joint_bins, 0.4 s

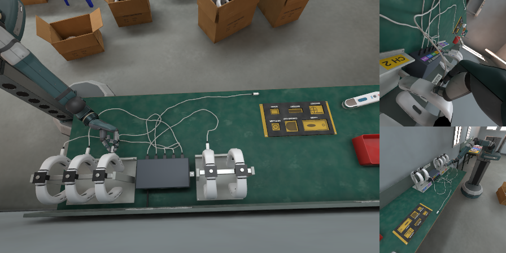R joints 53 72 70 -35 -83, 519 -660 181, -3 -96 -29, 100 0 -8, 0, tips 22 38 123, 16 59 125, 7 45 63. Torso joints 716. Base. Camera 840 -908 989, 3 33 -94, 98 -19 -3

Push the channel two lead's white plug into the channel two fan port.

127 143 126 81 107 0 128 126 129 128 130 129 128 128 128 128 128 128 128
